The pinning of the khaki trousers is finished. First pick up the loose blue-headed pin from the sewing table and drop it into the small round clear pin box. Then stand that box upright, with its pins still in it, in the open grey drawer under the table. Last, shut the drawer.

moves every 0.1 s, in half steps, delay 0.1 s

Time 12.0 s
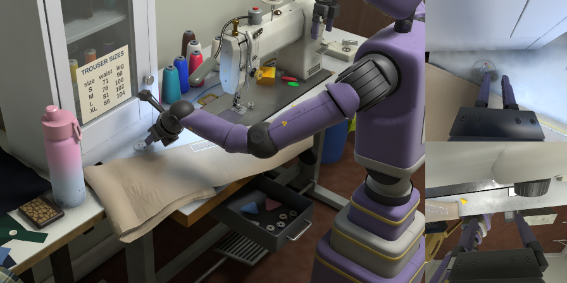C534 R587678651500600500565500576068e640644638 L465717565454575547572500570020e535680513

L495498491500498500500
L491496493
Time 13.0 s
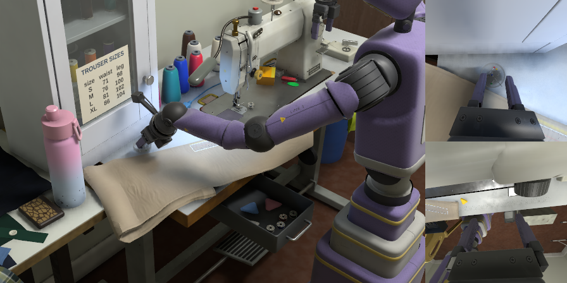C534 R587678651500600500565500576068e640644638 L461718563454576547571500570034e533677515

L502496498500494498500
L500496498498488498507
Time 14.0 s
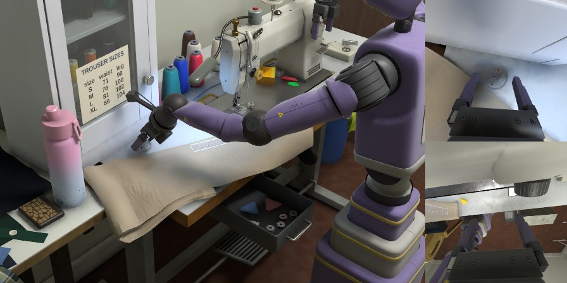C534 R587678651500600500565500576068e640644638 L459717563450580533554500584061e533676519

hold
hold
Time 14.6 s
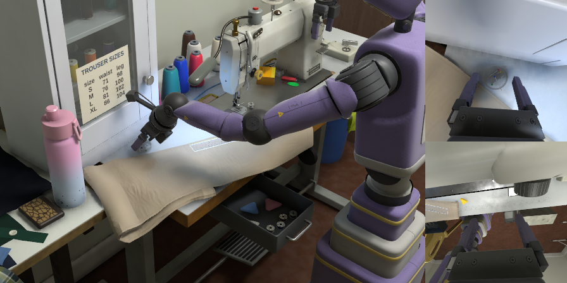C534 R587678651500600500565500576068e640644638 L459717563450580532553500585061e533676520

L502510500
L500506500
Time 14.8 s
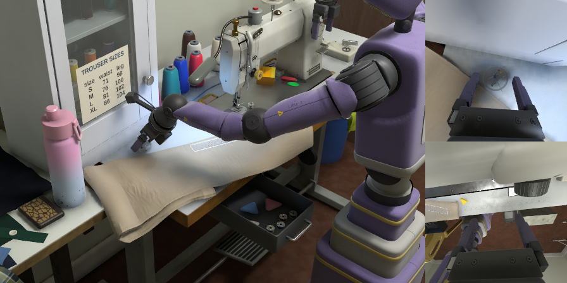C534 R587678651500600500565500576068e640644638 L459719563450581532554500584061e532675521

hold
L504500498
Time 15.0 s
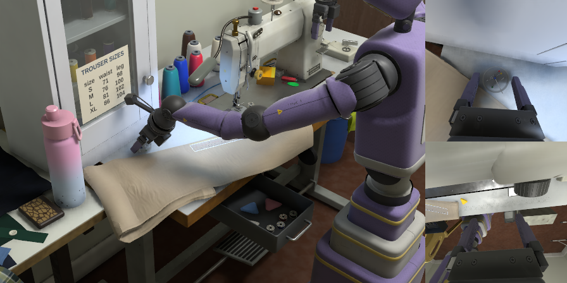C534 R587678651500600500565500576068e640644638 L458720563451581532554500584058e532674523

hold
L506496497500500500497
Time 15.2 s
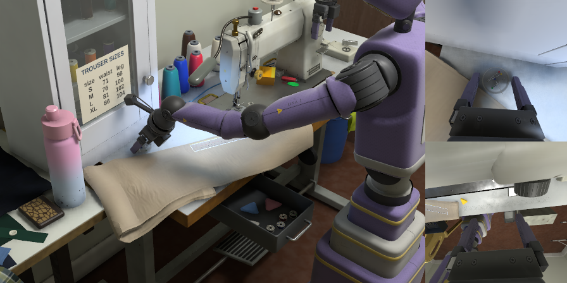C534 R587678651500600500565500576068e640644638 L458720563451581532554500584058e532674523

hold
L506496497500500500497
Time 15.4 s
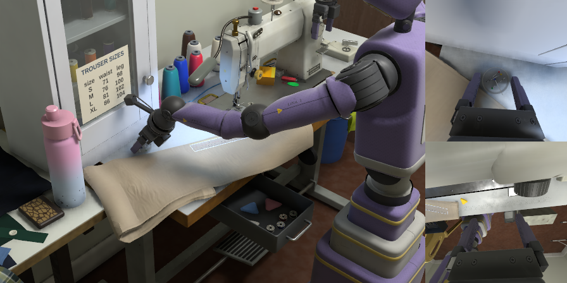C534 R587678651500600500565500576068e640644638 L458720563451581532554500584055e532674523

hold
L504498498500500500497
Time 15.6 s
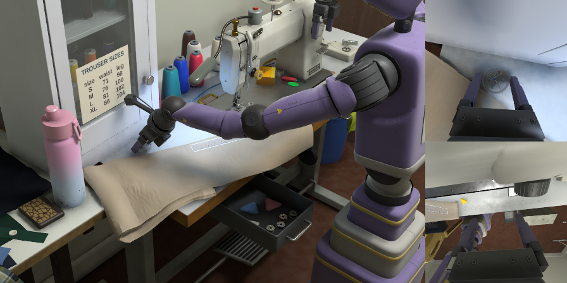C534 R587678651500600500565500576068e640644638 L458720563451581532554500584052e532674523

hold
L506496499500500500497
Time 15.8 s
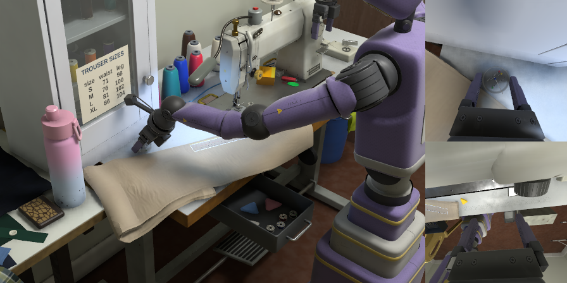C534 R587678651500600500565500576068e640644638 L458720563451581532554500584049e532674523

hold
L506496497500500500497
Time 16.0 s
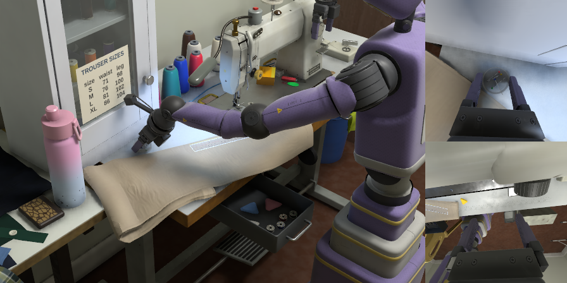C534 R587678651500600500565500576068e640644638 L458720564451581532554500584047e532674523

hold
L506488497
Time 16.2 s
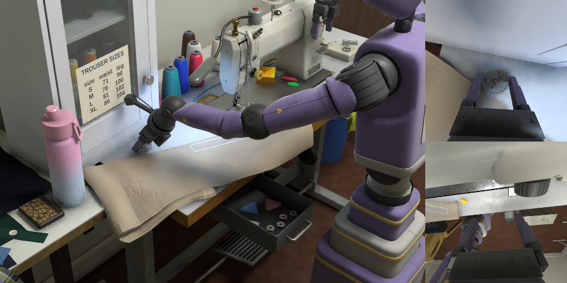C534 R587678651500600500565500576068e640644638 L458720563451581532554500584047e532674523

L509474495
L517468490
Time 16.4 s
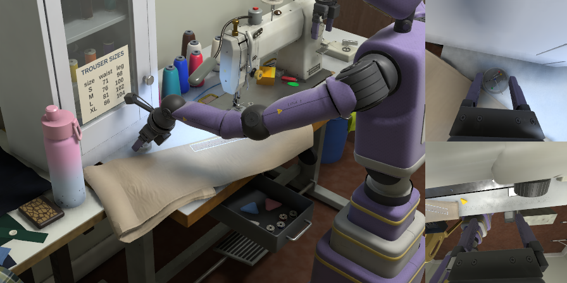C534 R587678651500600500565500576068e640644638 L459719563451581532554500584047e532674523

L528470483
L537474478
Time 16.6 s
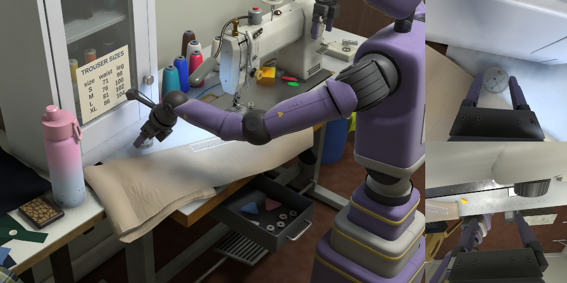C534 R587678651500600500565500576068e640644638 L460715562451581532554500584047e532675519

L545478475
L543482477
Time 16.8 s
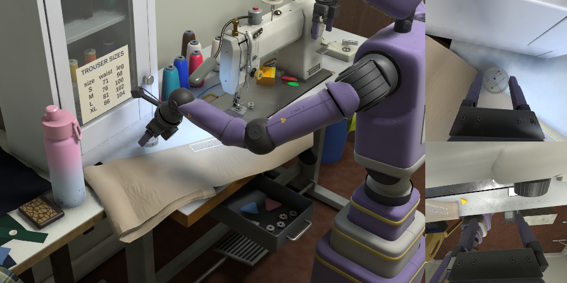C534 R587678651500600500565500576068e640644638 L464712560451581532554500584047e534677513

L532486482
L520492488
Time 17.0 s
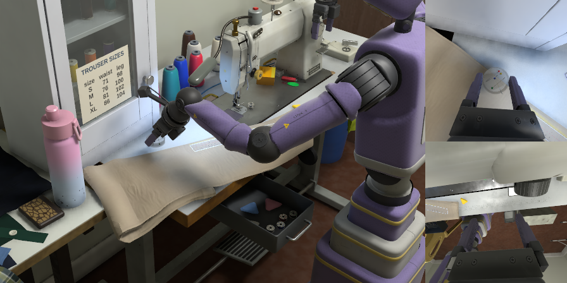C534 R587678651500600500565500576068e640644638 L469711557451581532554500584047e535679507

L511496493
L507498495
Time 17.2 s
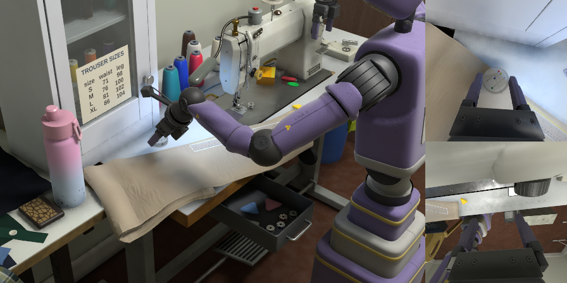C534 R587678651500600500565500576068e640644638 L470710556451581532554500584047e536679505

hold
L504498498
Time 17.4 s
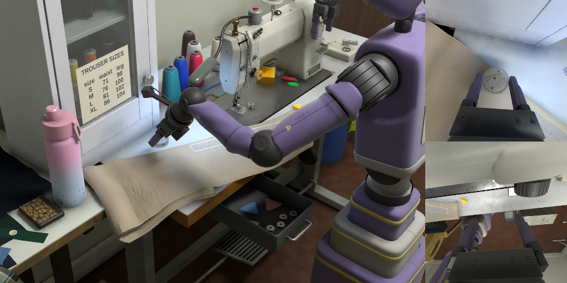C534 R587678651500600500565500576068e640644638 L470710556451581532554500584047e536679504

hold
hold
L506498497501500494500
